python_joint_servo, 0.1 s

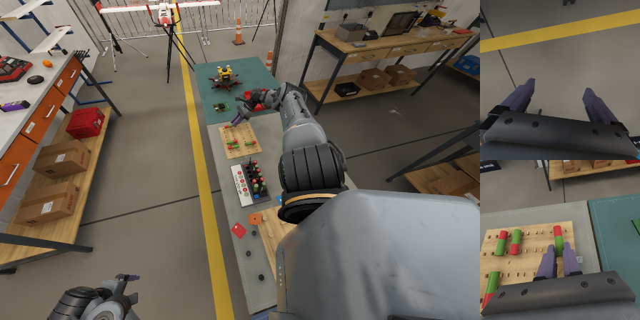R joints 155 96 134 36 46 62 -78, 262 -798 49, 63 30 -72, 43 -90 0, 17. L joints 28 -8 -29 79 22 -108 9, 533 31 20, 0 0 -100, 0 100 0, 94. Torso joints 443. Base. Head -85 55. Camera 166 -71 716, 5 -57 -82, -100 -8 0
right.servo_j([2.704, 1.683, 2.343, 0.626, 0.807, 1.080, -1.357])
right.gripper.move(0.017)
left.servo_j([0.482, -0.143, -0.505, 1.374, 0.380, -1.884, 0.148])
left.gripper.move(0.094)
torso.move(0.443)
base.move(0.000, 0.000, 0.000)
head.move(-1.490, 0.964)

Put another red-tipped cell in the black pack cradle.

right.servo_j([2.476, 1.483, 2.239, 0.820, 1.059, 0.852, -1.084])
right.gripper.move(0.000)
left.servo_j([0.483, -0.142, -0.504, 1.374, 0.379, -1.884, 0.148])
head.move(-1.488, 0.964)
